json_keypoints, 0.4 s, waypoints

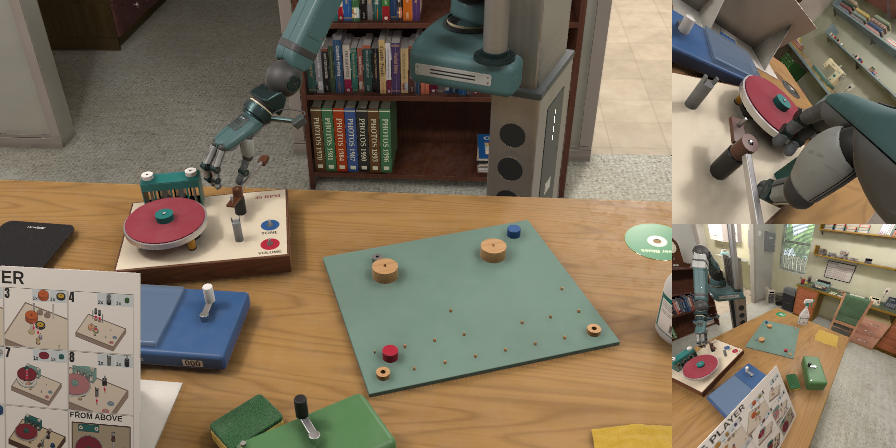R 325 655 108, 11 27 -96, 38 88 29, 40, tips 15 19 125, 24 74 125, 7 74 125. Base. Camera -584 1699 924, 44 -70 -57, -87 -49 -6
{"arm": {"points": [311.4, 622.6, 222.7, 313.9, 628.5, 99.2, 336.5, 681.1, 116.7], "thumb": [15.0, 19.4, 124.8], "index": [24.1, 74.1, 125.3], "middle": [6.6, 74.4, 125.4]}, "base": [0.0, 0.0, 0.000]}

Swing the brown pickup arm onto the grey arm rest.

{"arm": {"points": [283.3, 616.9, 222.3, 285.7, 622.9, 98.7, 306.5, 676.6, 116.4], "thumb": [15.2, 19.1, 124.8], "index": [24.1, 74.2, 125.2], "middle": [6.5, 74.5, 125.4]}}
